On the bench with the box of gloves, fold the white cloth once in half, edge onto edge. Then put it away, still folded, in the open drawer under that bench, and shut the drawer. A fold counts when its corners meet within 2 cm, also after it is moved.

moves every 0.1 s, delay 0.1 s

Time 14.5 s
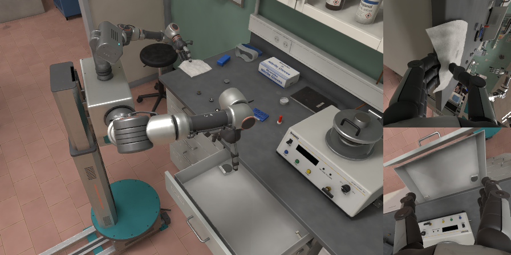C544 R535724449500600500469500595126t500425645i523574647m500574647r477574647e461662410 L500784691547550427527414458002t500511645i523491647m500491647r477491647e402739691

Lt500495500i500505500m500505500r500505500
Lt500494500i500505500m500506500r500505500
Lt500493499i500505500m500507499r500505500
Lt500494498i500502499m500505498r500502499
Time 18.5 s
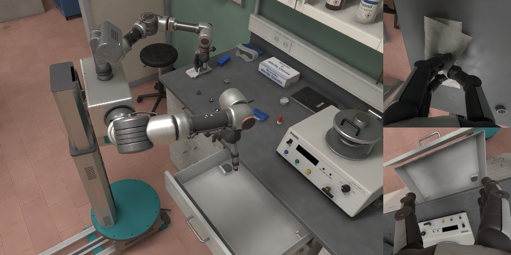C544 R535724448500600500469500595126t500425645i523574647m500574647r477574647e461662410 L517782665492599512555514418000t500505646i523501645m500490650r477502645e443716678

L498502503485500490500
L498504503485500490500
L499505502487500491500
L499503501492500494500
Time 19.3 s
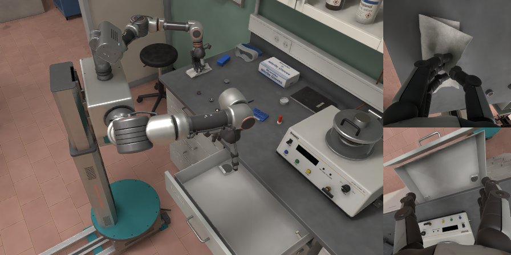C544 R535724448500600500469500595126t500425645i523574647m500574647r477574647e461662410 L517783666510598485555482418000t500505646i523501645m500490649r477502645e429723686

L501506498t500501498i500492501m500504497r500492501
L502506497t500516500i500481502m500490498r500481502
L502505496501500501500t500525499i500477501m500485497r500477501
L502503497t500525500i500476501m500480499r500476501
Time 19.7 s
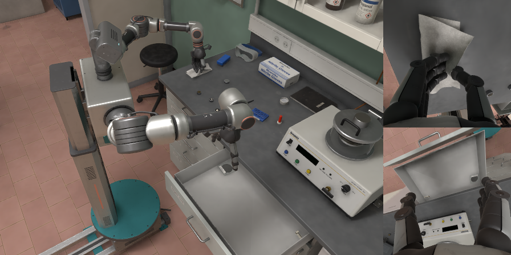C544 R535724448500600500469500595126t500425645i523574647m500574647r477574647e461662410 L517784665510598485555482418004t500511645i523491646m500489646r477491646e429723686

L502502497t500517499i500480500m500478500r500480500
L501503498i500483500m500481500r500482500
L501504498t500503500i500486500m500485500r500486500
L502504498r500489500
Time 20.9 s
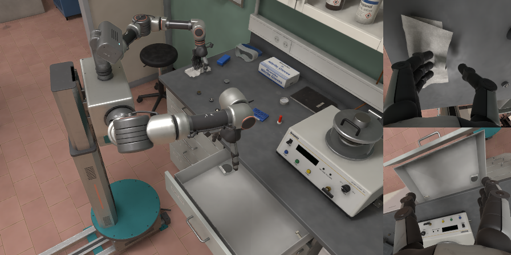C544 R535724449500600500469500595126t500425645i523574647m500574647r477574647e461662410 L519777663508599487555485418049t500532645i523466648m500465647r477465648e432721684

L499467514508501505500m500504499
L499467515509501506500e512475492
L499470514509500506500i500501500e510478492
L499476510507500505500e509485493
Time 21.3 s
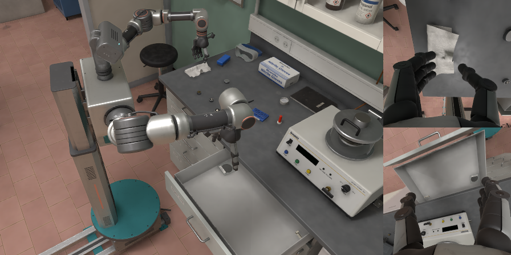C544 R535724449500600500469500595126t500425645i523574647m500574647r477574647e461662410 L519763669501600499555499416044t500532645i523469647m500469646r477470647e436713682

L499484507504501503500e507489495
L500492504502501502500e503494497
L500499502501500501500
hold
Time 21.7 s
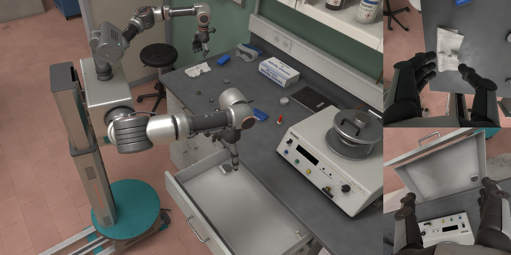C544 R535724449500600500469500595126t500425645i523574647m500574647r477574647e461662410 L518757672496600504554506416044t500532645i523470647m500470646r477470647e438708680

L500500500
L500500499500499500500t500503500i500497500m500498500r500498500
L500501499500496500500t500508500i500492500m500492500r500492500
L501502498500493500500t500514500i500486500m500487500r500487500
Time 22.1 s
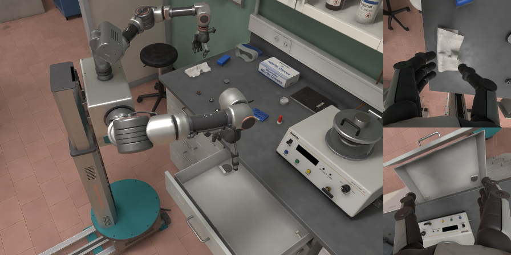C544 R535724449500600500469500595126t500425645i523574647m500574647r477574647e461662410 L518757672496600504555506417046t500533645i523469647m500469646r477469647e438708680

L501504497499489500500t500518500i500483500m500483500r500483500
L501505496499485499500t500519500i500482500m500481500r500481500
L501505496499483499500t500515500i500487500
L501505496499482500500
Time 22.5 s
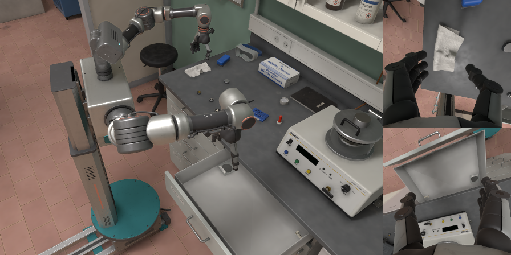C544 R535724449500600500469500595126t500425645i523574647m500574647r477574647e461662410 L519759670497600503570504429083t500550645i523450647m500450647r477450647e439708680

L501506496499482500500
L502506496499482500500
L502505496499483500500
L501505495499483500500
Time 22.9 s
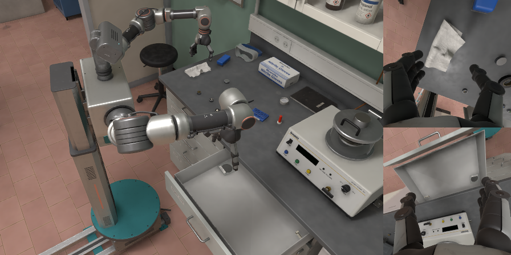C544 R535724449500600500469500595126t500425645i523574647m500574647r477574647e461662410 L519761668496600500587504450094t500557645i523445647m500445647r477445647e439710680

L501505495499482500500
L501505496499482499500
L501505496499483499500
L501505496499483500500
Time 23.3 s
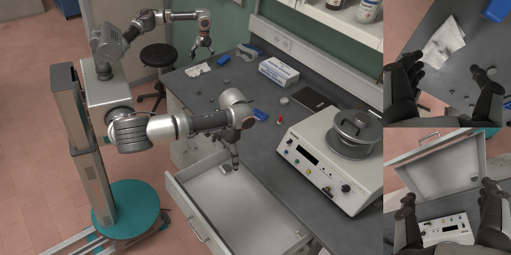C544 R535724449500600500469500595126t500425645i523574647m500574647r477574647e461662410 L520763666497600498597502475094t500557645i523445647m500445647r477445647e440711680

L501505495499483500500
L501506495499482500500
L501506496499482500500
L501505496499483500500
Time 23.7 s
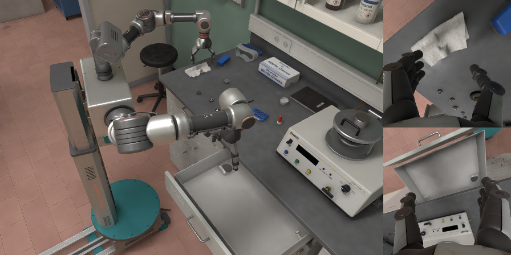C544 R535724449500600500469500595126t500425645i523574647m500574647r477574647e461662410 L520766664498600496600502502094t500557645i523445647m500445647r477445647e440712680

L501505496499483500500
L501505496499482499500e499499501
L501505496499482499500
L501505496499483500500
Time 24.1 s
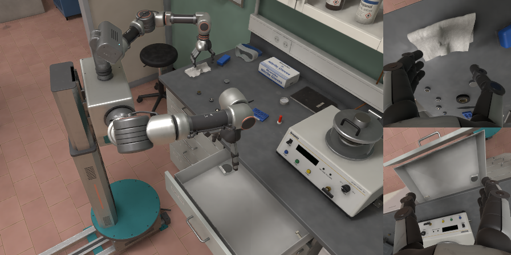C544 R535724449500600500469500595126t500425645i523574647m500574647r477574647e461662410 L521768663500600494596502529095t500557645i523445647m500445647r477445647e439713680

L501506495499483500500
L502506495499482500500
L501507496499482500500
L501509496499483499500
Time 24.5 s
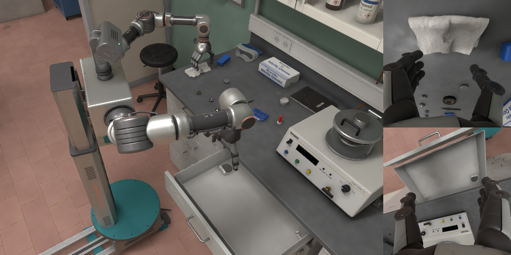C544 R535724449500600500469500595126t500425645i523574647m500574647r477574647e461662410 L521771660502600493584503554095t500557645i523445647m500445647r477445647e439714681

L501514496499484499500
L501519496499487500500
L500520498500493500500
L500518499
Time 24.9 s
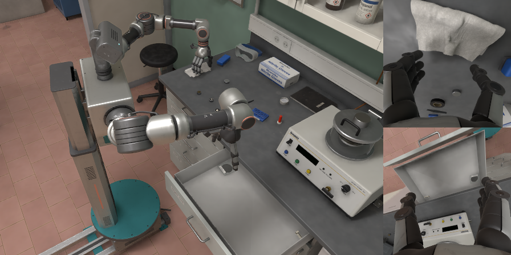C544 R535724449500600500469500595126t500425645i523574647m500574647r477574647e461662410 L522777659504600492571503571095t500557645i523445647m500445647r477445647e438717681

L500511500500499500500
hold
hold
L500502500500501500500
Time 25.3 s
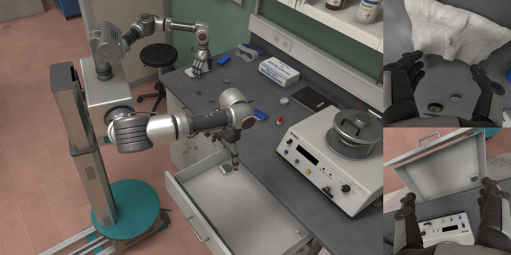C544 R535724449500600500469500595126t500425645i523574647m500574647r477574647e461662410 L522781659504600492570503572095t500557645i523445647m500445647r477445647e438719681

L500505501
L499507501
L499507501
hold
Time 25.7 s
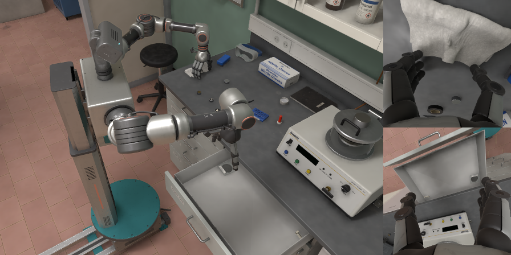C544 R535724449500600500469500595126t500425645i523574647m500574647r477574647e461662410 L521783659504600492570503571095t500557645i523445647m500445647r477445647e438719681

hold
hold
L499502502500501500500t500502500i500497500m500497500r500497500
L498502504500501499500t500509499i500490499m500492500r500492500
L497502505501501499500t500515499i500484499m500488500r500488500
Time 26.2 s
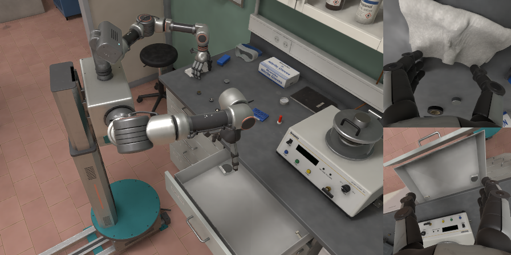C544 R535724448500600500469500595126t500425645i523574647m500574647r477574647e461662410 L521784659504600493571502571095t500557645i523445647m500444647r477444647e438720682

L497502506t500515498i500485499m500491500
L498502506500501499500t500512498i500489499
L498501505t500507498
L497501504i500498500
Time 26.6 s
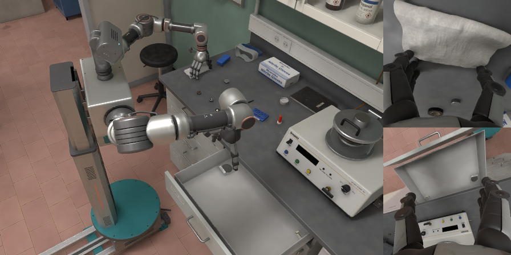C544 R535724449500600500469500595126t500425645i523574647m500574647r477574647e461662410 L520784662505600493572501570121t500571644i523428646m500433647r477433647e436720683

L498501504t500499500i500501500
L499500503t500496502i500504501
L499500502t500494502i500502501
Lt500491503i500505502m500503501r500503501
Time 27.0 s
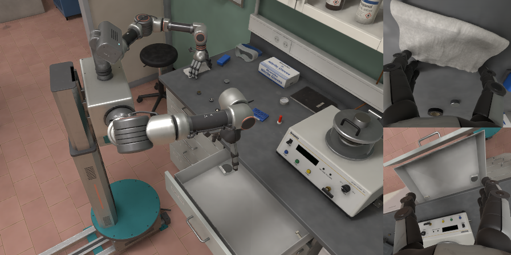C544 R535724449500600500469500595126t500425645i523574647m500574647r477574647e461662410 L519784663505600493572501569122t500573644i523426645m500433647r477432647e435720683

L500501501t500487503i500507503m500506501r500505501
L500501501500501500500t500484504i500509504m500508502r500507502
Lt500486503i500508503
L500502500500500500500t500491502m500503501
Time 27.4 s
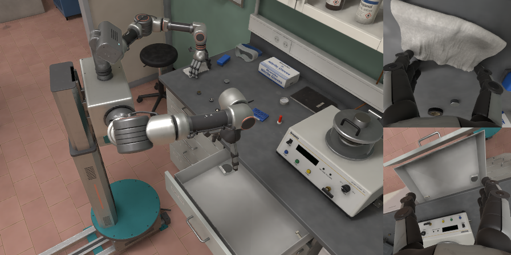C544 R535724448500600500469500595126t500425645i523574647m500574647r477574647e461662410 L519784663506600493572501569109t500564646i523430647m500438648r477437648e435720683

Lt500495501i500504501m500500499r500501500
Lt500498500i500502500r500499499
Lt500501499m500498499r500498499
L500502500r500498499
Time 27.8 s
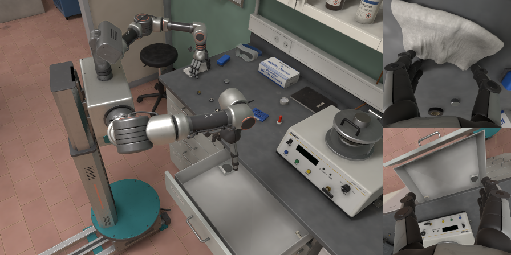C544 R535724448500600500469500595126t500425645i523574647m500574647r477574647e461662410 L519784663506600493572500569101t500559648i523432648m500440648r477439648e435720683

L500495500t500504499i500501500m500497500r500497499
L500485501t500508498i500500499m500494499r500495499
L497472503t500510498i500498499m500493499r500494499e495486501
L494464506m500494499r500495499e494482501
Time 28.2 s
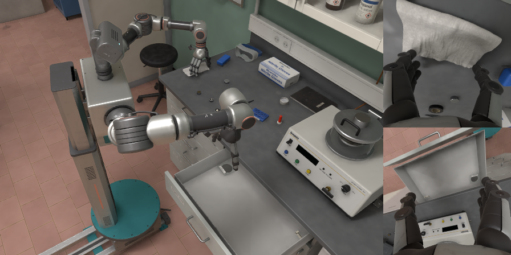C544 R535724449500600500469500595126t500425645i523574647m500574647r477574647e461662410 L519779664506600493572501569110t500564646i523433647m500436647r477435647e434719683

L492460508
L491461510
L492469509
L494478506
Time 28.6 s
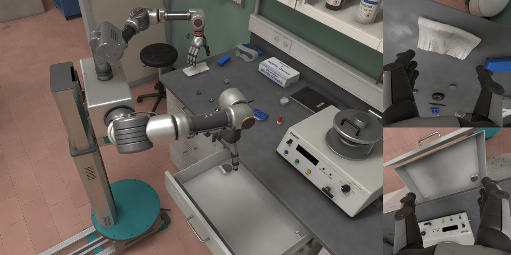C544 R535724449500600500469500595126t500425645i523574647m500574647r477574647e461662410 L516762667506600493572501569121t500570645i523431647m500431647r477432647e431712684

L497488503
hold
hold
hold
L499509502500501500500t500493500i500505500m500506500r500506500
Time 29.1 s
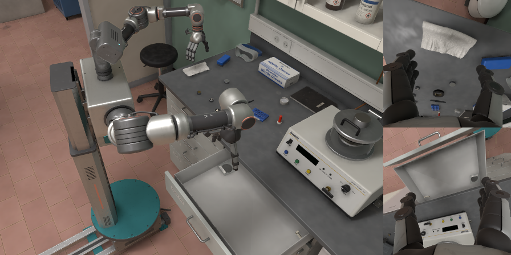C544 R535724449500600500469500595126t500425645i523574647m500574647r477574647e461662410 L514758669506600493572501569121t500571645i523431647m500431647r477432646e429710684

L497519503500502500500t500488500i500510500m500511500r500512500
L496530505500502500500t500488500i500511500m500512500r500512500
L495537507500503500500t500491500i500509500m500504500r500505500
L495535506i500504500m500504500r500504500
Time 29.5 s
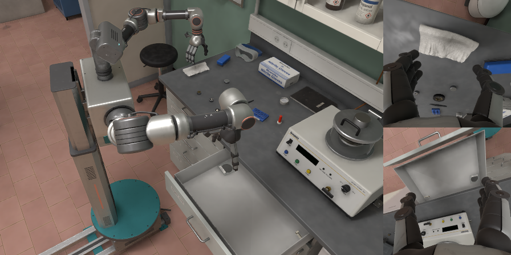C544 R535724448500600500469500595126t500425645i523574647m500574647r477574647e461662410 L513766670505600493574501567102t500561645i523440647m500441647r477442647e428713685

L497528504t500501500i500499500m500501500r500501500
L498521502t500497501i500504500m500507500r500507500
L499516501t500502500i500501500m500502500r500501500
L499511501t500497500m500502500r500502500
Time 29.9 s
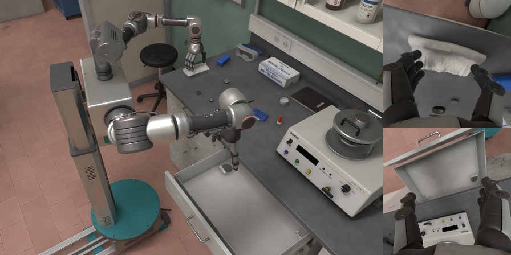C544 R535724449500600500469500595126t500425645i523574647m500574647r477574647e461662410 L512779672505600493575501566096t500558645i523443647m500444647r477445647e427718686

L499507502t500484500i500507500m500507500r500507500
L498504504501499500500t500499499i500500499m500499500r500499500
L498503504501498500500
L498502504t500506499i500497500
